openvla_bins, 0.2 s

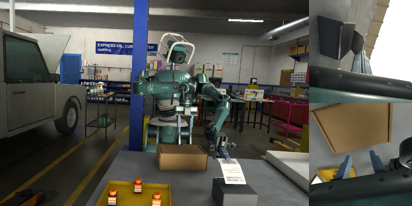R 150 135 1024, -4 100 0, 100 4 9, 46. L 289 223 821, 5 35 -94, 6 -94 -34, 0. Base. Camera 1243, 5 -99 -12

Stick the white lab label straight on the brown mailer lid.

128 128 128 128 128 128 107 126 110 149 126 131 119 1 128 128 128
